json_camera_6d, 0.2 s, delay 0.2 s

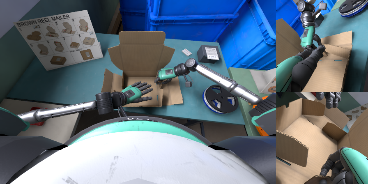R 142 -53 684, -15 43 89, -99 -13 -10, 0, tips 14 36 106, 20 50 107, 6 45 63, -10 43 56, -22 42 51. L -5 49 545, 10 36 93, -74 65 -17, 31, tips 61 -101 76, 26 -141 99, 4 -152 103, -18 -144 98, -40 -123 86. Base. Head 0 63. Camera 627, 0 -44 -90
{"right": {"position": [0.142, -0.053, 0.684], "rotation": [-0.074, 0.896, -0.439, -0.986, -0.130, -0.100], "gripper": 0.000, "thumb": [0.014, 0.036, 0.106], "index": [0.020, 0.050, 0.107], "middle": [0.006, 0.045, 0.063], "ring": [-0.010, 0.043, 0.056], "little": [-0.022, 0.042, 0.051]}, "left": {"position": [-0.005, 0.049, 0.545], "rotation": [0.665, 0.670, -0.329, -0.740, 0.651, -0.169], "gripper": 0.031, "thumb": [0.061, -0.101, 0.076], "index": [0.026, -0.141, 0.099], "middle": [0.004, -0.152, 0.103], "ring": [-0.018, -0.144, 0.098], "little": [-0.040, -0.123, 0.086]}, "base": [0.000, 0.000, 0.000], "head": [0.001, 1.101]}

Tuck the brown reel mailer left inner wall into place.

{"right": {"position": [0.143, -0.049, 0.693], "rotation": [-0.078, 0.893, -0.443, -0.986, -0.134, -0.096], "gripper": 0.000, "thumb": [0.021, 0.059, 0.091], "index": [0.024, 0.031, 0.092], "middle": [0.006, 0.045, 0.063], "ring": [-0.010, 0.043, 0.056], "little": [-0.022, 0.042, 0.050]}, "left": {"position": [-0.005, 0.047, 0.547], "rotation": [0.664, 0.671, -0.331, -0.741, 0.649, -0.172], "gripper": 0.096, "thumb": [0.021, 0.010, 0.123], "index": [0.021, -0.106, 0.124], "middle": [0.004, -0.106, 0.125], "ring": [-0.013, -0.112, 0.120], "little": [-0.029, -0.108, 0.100]}, "base": [0.000, 0.000, 0.000], "head": [0.001, 1.100]}
